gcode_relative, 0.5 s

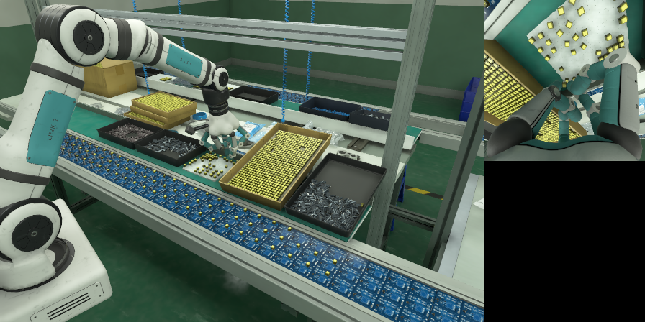R 637 137 51, 12 -3 -99, 94 33 10, 29, tips 0 28 100, 26 -9 109, 7 10 147, -16 21 108, -12 -4 147. Base. Camera 77 -656 565, 54 69 -49, 78 -62 -2

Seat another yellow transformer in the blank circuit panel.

G91 G1 X-5.1 Y-4.2 Z6.8 A-0.1 B0.1 C2.0 S28.9
